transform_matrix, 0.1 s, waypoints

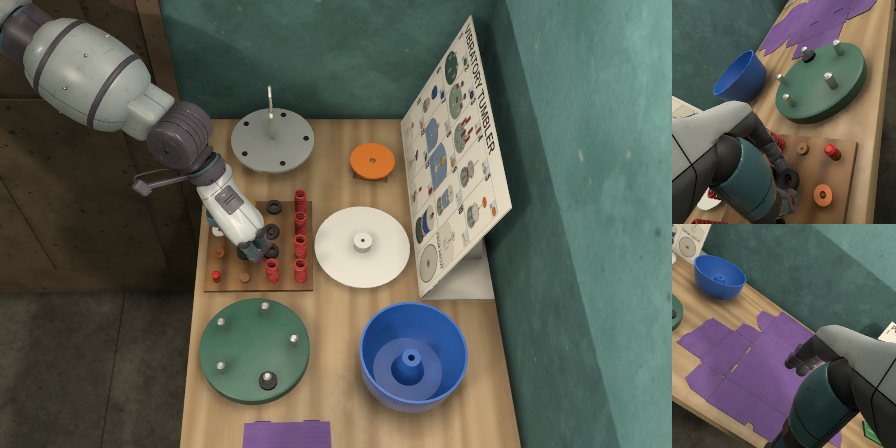R 563 -149 207, 0 -1 -100, 100 0 0, 119, tips 21 -14 152, 30 130 154, 6 130 154. L 683 402 33, 11 9 -99, -67 74 0, 11, tips 22 -35 153, 23 -80 154, 9 -54 89. Base. Camera 756 -258 1098, 7 55 -83, 100 -8 3
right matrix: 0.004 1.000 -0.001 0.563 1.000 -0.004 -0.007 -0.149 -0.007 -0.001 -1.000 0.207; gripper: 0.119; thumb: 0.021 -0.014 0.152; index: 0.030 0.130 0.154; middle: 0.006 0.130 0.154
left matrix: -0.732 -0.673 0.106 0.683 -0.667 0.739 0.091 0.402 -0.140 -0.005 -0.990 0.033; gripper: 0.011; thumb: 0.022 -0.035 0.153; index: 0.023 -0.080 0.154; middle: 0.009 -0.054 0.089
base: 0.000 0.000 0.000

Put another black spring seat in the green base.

right matrix: 0.001 1.000 -0.001 0.563 1.000 -0.001 0.000 -0.149 0.000 -0.001 -1.000 0.207; middle: 0.006 0.130 0.155
left matrix: -0.733 -0.673 0.099 0.682 -0.667 0.739 0.089 0.382 -0.133 -0.001 -0.991 0.062; gripper: 0.000; thumb: 0.023 -0.044 0.150; index: 0.025 -0.072 0.152; middle: 0.009 -0.054 0.085
